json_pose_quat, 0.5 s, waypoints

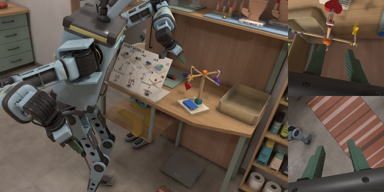R 116 -609 286, 39 25 -89, 55 -83 1, 42. L 475 114 345, 56 37 -74, -56 83 0, 36. Base. Camera 368 -1223 900, -5 85 -53, 99 11 8
{"right": {"position": [0.116, -0.609, 0.286], "rotation": [0.066, -0.930, -0.280, -0.230], "gripper": 0.042}, "left": {"position": [0.475, 0.114, 0.345], "rotation": [0.345, -0.273, 0.892, 0.104], "gripper": 0.036}, "base": [0.000, 0.000, 0.000]}

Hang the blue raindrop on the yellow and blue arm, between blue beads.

{"base": [0.001, -0.001, 0.039]}
